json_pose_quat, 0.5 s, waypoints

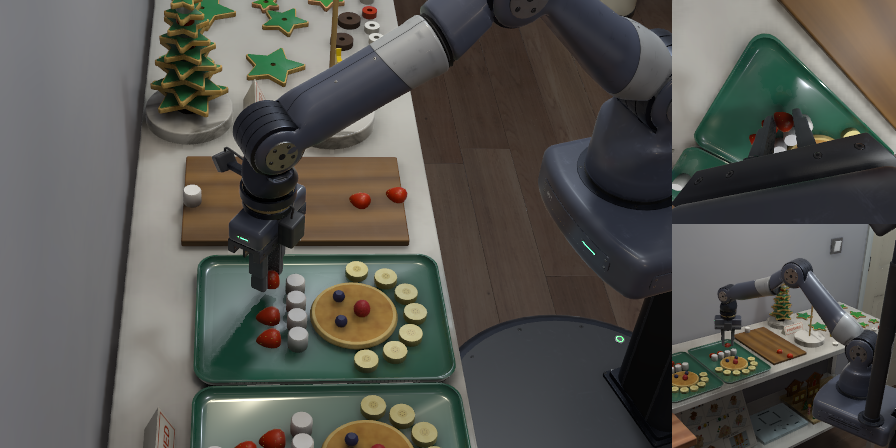R 651 48 47, 0 0 -100, -77 -64 0, 27. Base. Camera 987 1022 1081, -30 -68 -68, -93 36 5
{"arm": {"position": [0.651, 0.048, 0.047], "rotation": [0.001, 0.905, -0.426, 0.000], "gripper": 0.027}, "base": [0.000, 0.000, 0.000]}

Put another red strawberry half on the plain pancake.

{"arm": {"position": [0.651, 0.048, 0.021], "rotation": [0.002, 0.892, -0.452, -0.001], "gripper": 0.026}}
